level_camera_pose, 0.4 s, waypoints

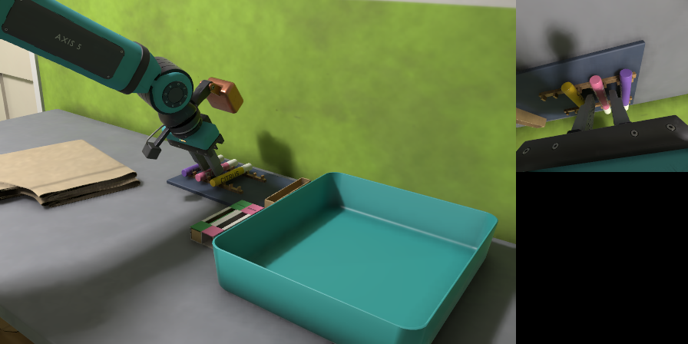R -90 383 971, 32 85 42, -79 0 61, 26. Camera 1197, 1 37 93, 100 -2 0
R478596493532585542421500561026

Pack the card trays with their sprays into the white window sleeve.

R478597493
